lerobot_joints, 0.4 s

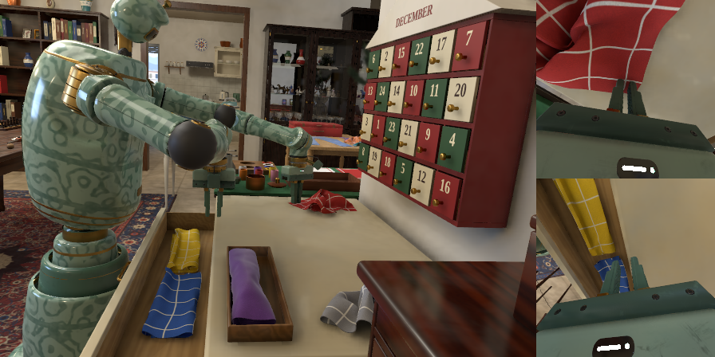R joints 85 42 -90 130 105 -109 33, 398 -142 794, 1 -1 -100, 100 1 1, 20. L joints 91 9 -89 42 112 -92 0, 680 118 762, 1 -6 -100, -87 -50 2, 9. Torso joints 224. Base. Camera 413 -1162 1118, 12 97 -21, 99 -11 6
{"right_j1.pos": 84.6, "right_j2.pos": 41.7, "right_j3.pos": -90.1, "right_j4.pos": 129.6, "right_j5.pos": 104.8, "right_j6.pos": -108.8, "right_j7.pos": 32.6, "right_grip.pos": 18, "left_j1.pos": 90.7, "left_j2.pos": 8.9, "left_j3.pos": -89.1, "left_j4.pos": 41.7, "left_j5.pos": 111.5, "left_j6.pos": -91.6, "left_j7.pos": 0.2, "left_grip.pos": 8, "t1.pos": 223.8, "forward.pos": 0.0, "left.pos": 0.0, "turn_left.pos": 0.0}

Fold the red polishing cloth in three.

{"right_j1.pos": 84.6, "right_j2.pos": 41.7, "right_j3.pos": -90.1, "right_j4.pos": 129.6, "right_j5.pos": 104.9, "right_j6.pos": -108.8, "right_j7.pos": 32.6, "right_grip.pos": 18, "left_j1.pos": 90.6, "left_j2.pos": 8.3, "left_j3.pos": -89.1, "left_j4.pos": 41.0, "left_j5.pos": 111.6, "left_j6.pos": -91.9, "left_j7.pos": 0.0, "left_grip.pos": 4, "t1.pos": 223.6, "forward.pos": 0.0, "left.pos": 0.0, "turn_left.pos": 0.0}
